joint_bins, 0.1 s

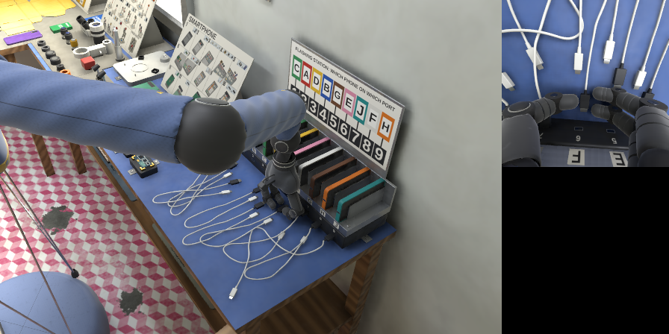R joints 93 57 -118 93 -63 0 34, 753 -498 6, 3 1 -100, -2 100 1, 20, tips 0 -22 158, 15 20 160, -15 21 160. Torso joints 717. Base. Camera 108 -1206 1001, 45 60 -66, 81 -59 1

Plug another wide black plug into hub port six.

127 128 128 129 128 127 128 35 128 128 128 128 128 128 128 128 128 128 128 128 128
